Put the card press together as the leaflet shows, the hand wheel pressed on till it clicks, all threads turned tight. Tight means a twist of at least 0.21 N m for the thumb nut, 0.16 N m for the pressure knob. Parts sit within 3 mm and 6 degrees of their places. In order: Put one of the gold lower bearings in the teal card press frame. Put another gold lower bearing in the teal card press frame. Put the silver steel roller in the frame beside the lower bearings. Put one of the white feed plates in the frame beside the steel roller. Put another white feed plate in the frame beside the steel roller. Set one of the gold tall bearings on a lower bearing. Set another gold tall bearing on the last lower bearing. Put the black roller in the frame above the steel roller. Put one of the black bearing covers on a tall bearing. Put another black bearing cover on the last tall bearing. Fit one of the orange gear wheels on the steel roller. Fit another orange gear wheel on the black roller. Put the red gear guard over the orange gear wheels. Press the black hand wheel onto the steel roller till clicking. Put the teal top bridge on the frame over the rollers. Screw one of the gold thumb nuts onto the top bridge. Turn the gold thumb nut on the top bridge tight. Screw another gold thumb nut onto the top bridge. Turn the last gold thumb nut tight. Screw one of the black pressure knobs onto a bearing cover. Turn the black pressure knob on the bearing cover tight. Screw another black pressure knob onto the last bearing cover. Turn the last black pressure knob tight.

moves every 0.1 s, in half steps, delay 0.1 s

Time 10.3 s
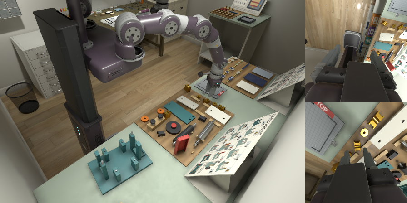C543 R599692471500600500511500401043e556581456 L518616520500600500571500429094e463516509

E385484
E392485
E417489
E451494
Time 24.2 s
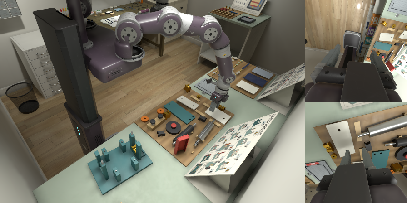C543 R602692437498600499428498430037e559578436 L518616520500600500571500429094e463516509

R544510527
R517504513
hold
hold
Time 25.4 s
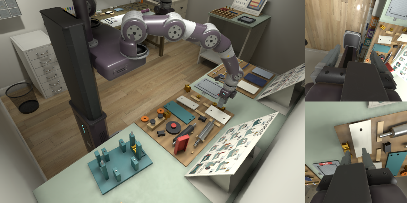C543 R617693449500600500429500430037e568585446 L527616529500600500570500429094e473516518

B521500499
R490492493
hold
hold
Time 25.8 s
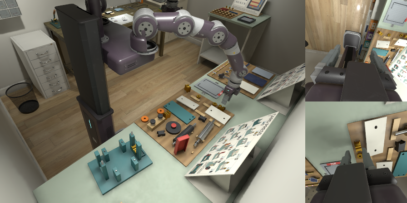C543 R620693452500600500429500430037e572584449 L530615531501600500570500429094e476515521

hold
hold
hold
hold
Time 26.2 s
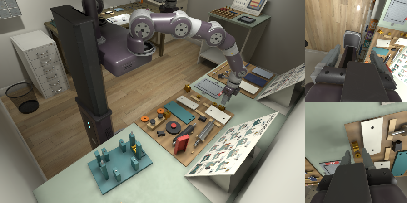C543 R621693453500600500429500430037e572585450 L531616533500600500570500429094e477516522

hold
hold
hold
R496524501500492500500
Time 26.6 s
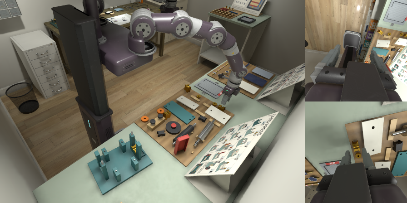C543 R620693453500600500429500430037e572585450 L530615532501600500570500429094e476516522

R497552502500484500500
R496552501
R497536500
R496526498
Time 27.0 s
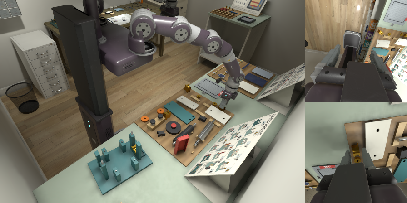C543 R620704453499600500434500425037e570597449 L531616532500600500570500429094e476516522

R494520499
R496510501
hold
hold
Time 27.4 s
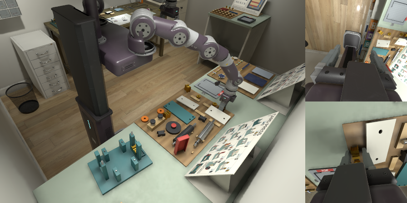C543 R620707453500600500434500425037e569602449 L531616532500600500570500429094e476516522

hold
hold
hold
R494496499
R494496499
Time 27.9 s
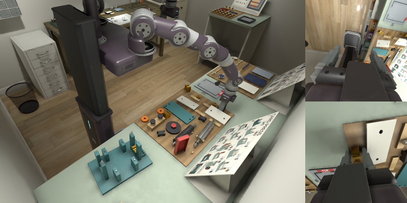C543 R620707453500600500434500425037e569601449 L531616532500600500570500429094e476516522

hold
hold
R494496499500498500463
hold
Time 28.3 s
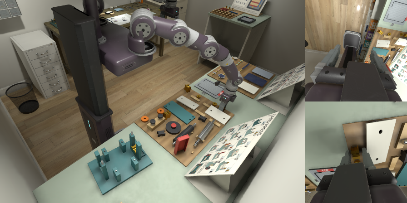C543 R620707453500600500434500425036e569601449 L531616532500600500570500429094e476516522

hold
hold
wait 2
R494456499500502500500
R489418495500508500500
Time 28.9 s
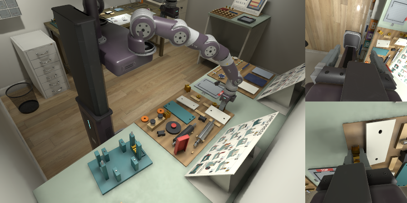C543 R619706453500600500434500425023e570595449 L531616532500600500570500429094e476516522

R467416485500526500500
R441436474500544500500
R429458467500554503500
R426470463500560503500
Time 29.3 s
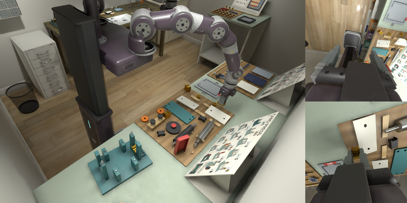C543 R609690448501600500415501447023e571572446 L530616532500600500570500429094e476516522

R426476463498562501500
R426478463498560501500
R424478464501560502500
R425476465500560500500
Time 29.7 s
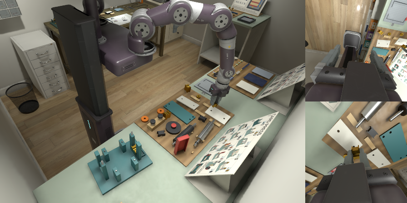C543 R595686440501600500401501485023e568561440 L531616532500600500570500429094e476516522

R426476463498560501500
R426478463500560503500
R424478464501560502500
R425478465500560500500
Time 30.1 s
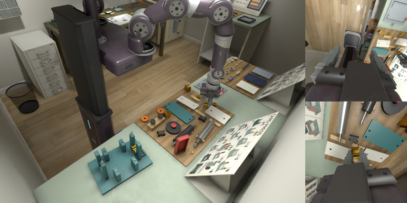C543 R577680431500600500407500537023e564554433 L531616532500600500570500429094e477516522

R425478465500560500500e463476465 Le502500499
R424478464500560500500e444480467 Le503500500
R423478465500560500500e435482468 Le503500500
R423478465500560500500e436482470 Le503500498
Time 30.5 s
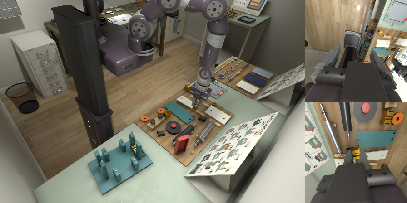C543 R562676423501600500433501574023e551549426 L531616532500600500570500429094e477516522

R423478465500560500500e438482469 Le502500499
R423480465501560502500e442482468
R425480465500560503500e443482470 Le497502500
R425480465498560501500e446480470
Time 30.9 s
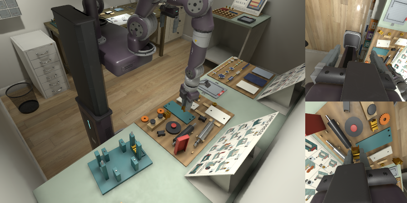C543 R548672416501600501468500595023e535545420 L530616532500600500570500429094e477516522

R425478465498560501500
R423480465498560501500
R424480464498560501500
R423480465501560502500
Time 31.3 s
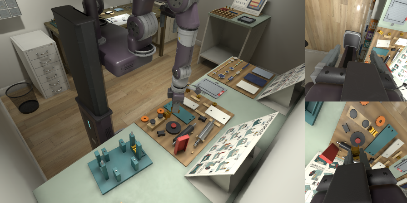C543 R532667408501600500514500599023e521540415 L531616532500600500570500429094e477516522

R425480465500560503500
R424480464498560501500
R425480465498558501500
R426480467500558503500
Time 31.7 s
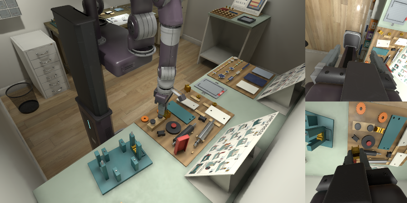C543 R514662399502600500562499579023e508536409 L531616532500600500570500429094e477516522

R437484471500550503500
R451488476500540503500
R472492486500522503500
hold
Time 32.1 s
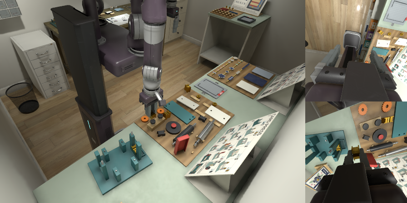C543 R504660394501600500581499558023e501533403 L530616532500600500570500429094e477516522

hold
hold
hold
hold
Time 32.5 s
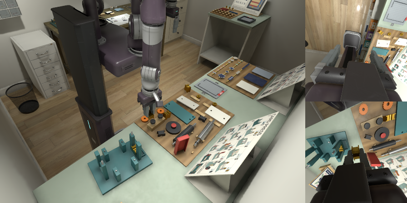C543 R503660394500600500582500557023e501533403 L531616532500600500570500429094e477516522

R498498501
R501500502
hold
R498498501
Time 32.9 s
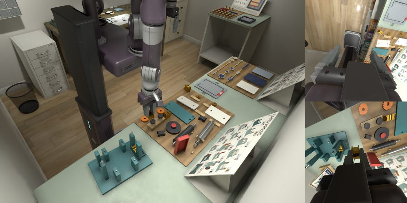C543 R504660394500600500582500557023e501533403 L530616532500600500570500429094e477516522

hold
hold
B498500500
B489500500
B477500500
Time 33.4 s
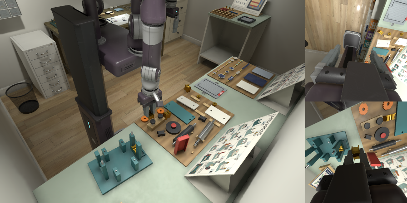C543 R503660393500600500582500557023e500533401 L530616532500600500570500429094e475516520

B466500500
B457500500
B449500501
B442501501
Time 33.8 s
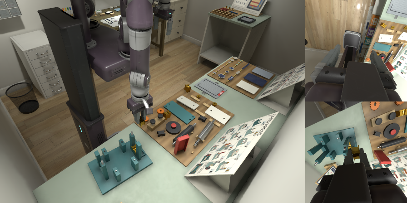C543 R486660377500600500582500558023e486533388 L513615515500600500570500429094e461516507

B439501500
B439500500
B440500500
B444500500
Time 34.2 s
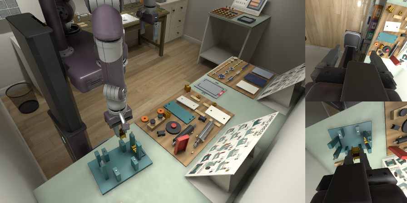C543 R469660361500600500582500558023e467533370 L496616499500600500570500429094e442516489

B450500501
B458500501
B469501500
B479501500
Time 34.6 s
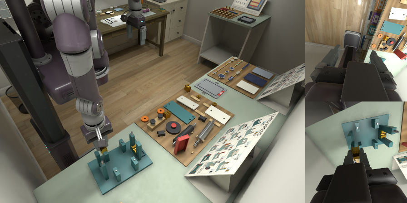C543 R455660346500600500582499558023e454533357 L481615485501600500570500429094e429516476

B491500500
hold
hold
hold
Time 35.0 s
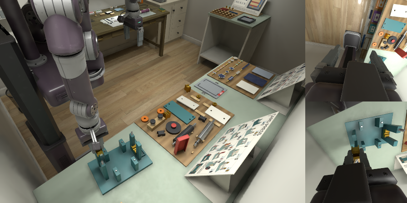C543 R455660347500600500582500558023e452533355 L482616485500600500570500429094e427516474

hold
hold
hold
hold
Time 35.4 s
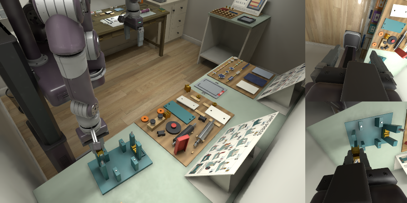C543 R454660346500600500582500558023e452533355 L481615484501600500570500429094e427516474

hold
R497526502
R493552500498502501500
R494552499
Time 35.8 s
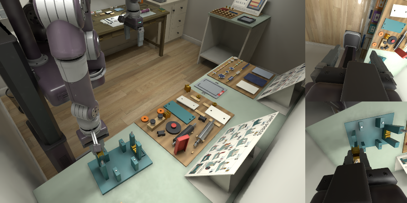C543 R454666346500600500582500557023e452539355 L481616485500600500570500429094e427516474

R494538499
R496518501
R498504501
hold
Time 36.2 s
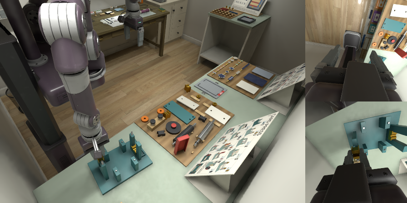C543 R454672346500600499582501557023e452545355 L481616485500600500570500429094e427516474

hold
hold
R497500502
R498504504
R500506503
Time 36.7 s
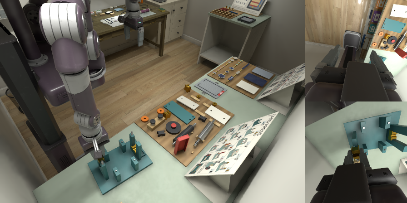C543 R453672346499600500582501557023e452545355 L481616485500600500570500429094e427516474

R498506501
R498506501
R498506501
R498504501
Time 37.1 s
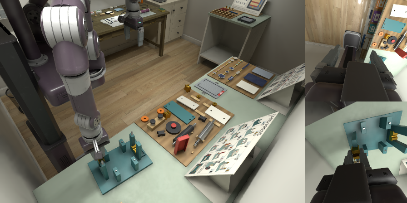C543 R454674346499600499582501557023e452547355 L481616485500600500570500429094e427516474

hold
hold
R498524501
R498552501
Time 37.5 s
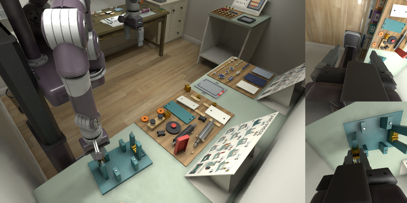C543 R454675346499600499582501557023e452550355 L481616485500600500570500429094e427516474

R497560500
R496558498498500501500e504558485 Le500500500
R494552499e505552476 Le502500499
R497542500e506544474 Le502500499
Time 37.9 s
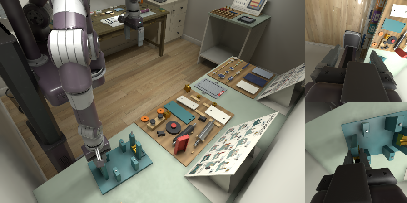C543 R453689346499600500582501557023e452563352 L481616485500600500570500429094e427516474

R497534500e504534475
R496526501
R497512500
hold
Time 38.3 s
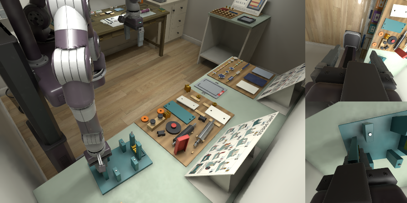C543 R454696346500600500582500557023e453569349 L481616485500600500570500429094e427516474

hold
hold
R497498500500500500500
hold
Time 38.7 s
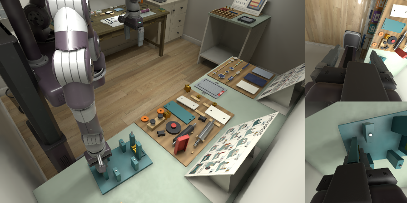C543 R454696346500600499582500557023e453569349 L481616485500600500570500429094e427516474

hold
hold
hold
hold
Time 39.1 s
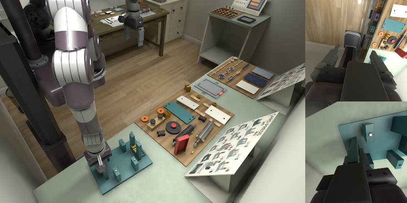C543 R454696346500600500582500557023e453569349 L481616485500600500570500429094e427516474

hold
hold
R497498500500500500510
hold
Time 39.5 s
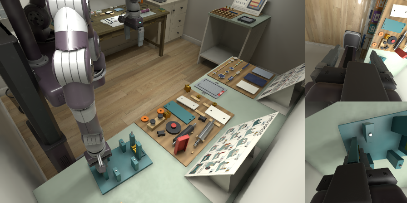C543 R454696346500600500582500557025e453569349 L481616485500600500570500429094e427516474

hold
R500472503
R500430503498500501500
R500404503
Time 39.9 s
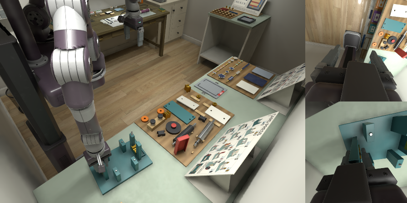C543 R453689346499600499582501557033e453562350 L481616484500600500570500429094e427516474

R501396504
R506398508502496499500
R518402512503492500522
R544420520503482500500
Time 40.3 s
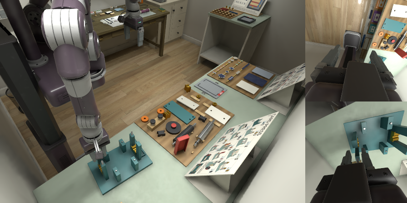C543 R455666347499600498580502559047e454539354 L481616485500600500570500429094e427516474

R573448529503470500500
R590468536503460500500
R598478540504458499500
R598480540503458498500
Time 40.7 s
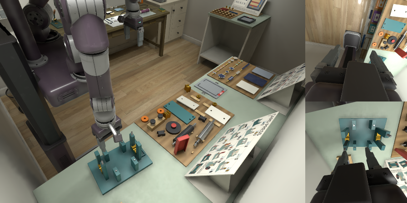C543 R474658354498600499562502579055e471531359 L481616485500600500570500429094e427516474

R598478540502456496500
R599476537503458498500
R600476536503458498500
R580484529503466498500
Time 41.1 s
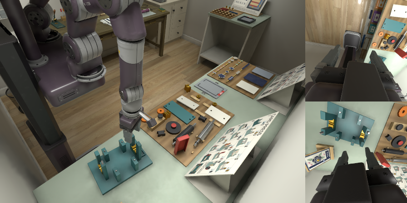C543 R495655363499600499533501594055e490527367 L481616485501600500570500429094e427516474

R550490518502478499500
R533490511500486497500
R527492507500490497500e519496509 Le500502500
R527492507502488499500e524496505 Le500504500
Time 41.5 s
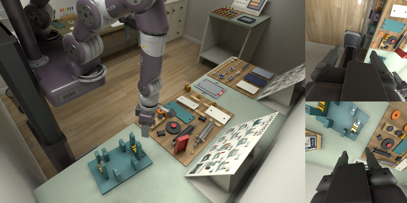C543 R504654366500600499522501598055e496526370 L481616485500600500570500429094e427516474

R526496508502488499500e516500505
R524498510502490499500e511504512
R526498508500488500500e509506516
R549510516497476500500e524516522
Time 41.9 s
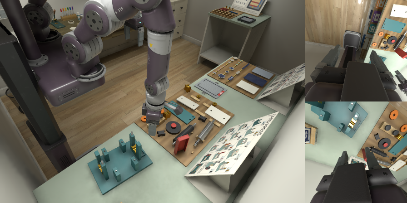C543 R509654368500600501513499599055e500527372 L481616485500600500570500429094e427517474

R574526528497464500500e542536531
R583540534500458500500e549550531
R583548534502458499500e550558528
R586552534502458499500
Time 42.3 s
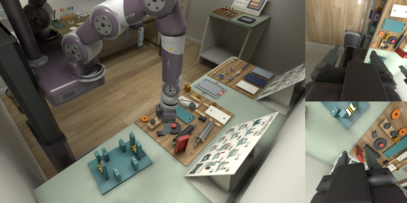C543 R526661374499600500486500599055e510537380 L481616485500600500570500429094e426517474

R583552533500456497500
R582552535500458497500
R582550535500458497500
R583550533503456498500
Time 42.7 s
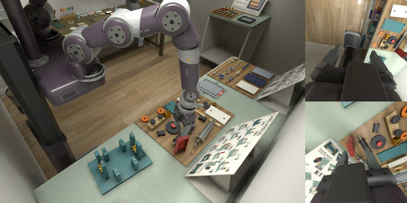C543 R545673381499600499455500589055e519552386 L481616485500600500570500429094e426517474

R583552533503458498500
R583554533500458497500
R577554531500460497500
R551558520502474496500
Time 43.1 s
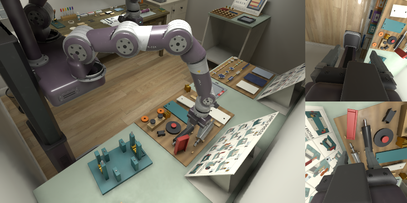C543 R564685388498600499429500570055e524573392 L481616485500600500570500429094e426517474

R521560509502488496500
R502538503
hold
R496500501
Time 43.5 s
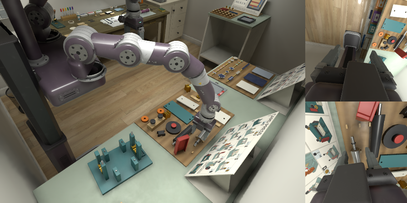C543 R569695390499600500423500564055e524583393 L481616485500600500570500429094e426517474

hold
hold
B508501500
B521502500
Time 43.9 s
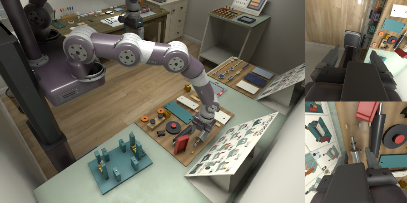C543 R569695390500600500423500564055e524584394 L481616485500600500570500429094e427517475

B533502499
B539502499
B537503500
B526502500
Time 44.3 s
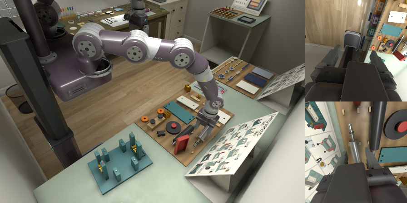C543 R579695401500600500423500564055e535584405 L491616496500600500570500429094e438517487

B512501500
hold
hold
hold
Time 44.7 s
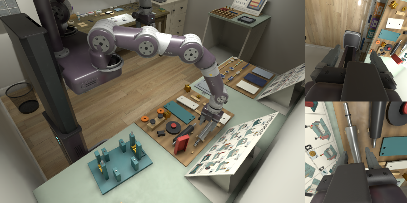C543 R581695404500600500423500564055e537583407 L494615499501600500570500429094e439516488

hold
hold
hold
hold
